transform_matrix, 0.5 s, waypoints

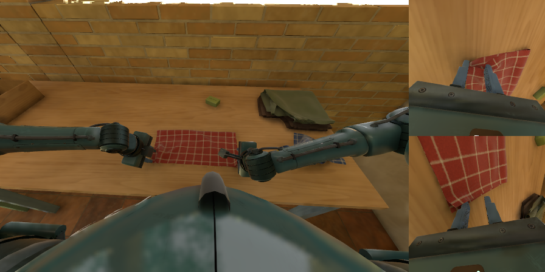R 407 -123 31, 64 1 -77, 77 1 64, 32. L 384 231 32, 34 -5 -94, 92 -18 35, 32. Base. Head 3 50. Camera 106 4 496, 64 3 -76, 5 -100 0
right matrix: -0.013 0.769 0.639 0.407 1.000 0.009 0.011 -0.123 0.003 0.639 -0.769 0.031; gripper: 0.032
left matrix: 0.182 0.922 0.342 0.384 0.983 -0.175 -0.051 0.231 0.013 0.345 -0.938 0.032; gripper: 0.032
base: 0.000 0.000 0.000
head: 0.051 0.871

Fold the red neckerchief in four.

right matrix: -0.081 0.827 0.556 0.394 0.996 0.088 0.014 -0.147 -0.037 0.555 -0.831 0.044; gripper: 0.036
left matrix: 0.276 0.908 0.316 0.380 0.960 -0.278 -0.040 0.259 0.051 0.314 -0.948 0.045; gripper: 0.036
